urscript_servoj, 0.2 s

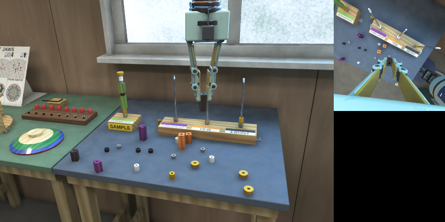R joints 9 30 115 1 34 62, 696 -97 207, 2 1 -100, -95 -31 -2, 19. Torso joints 156. Base. Camera 562 721 515, 27 -87 -41, -96 -28 -5
servoj([0.1506, 0.5197, 2.0146, 0.0194, 0.5909, 1.0839])
rq_move(227)
set_torso([0.156])
set_base([0.000, 0.000, 0.0000])

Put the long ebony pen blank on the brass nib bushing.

servoj([0.1998, 0.4652, 2.0346, -0.0045, 0.6460, 1.1595])
rq_move(238)
set_base([0.000, 0.000, -0.0001])
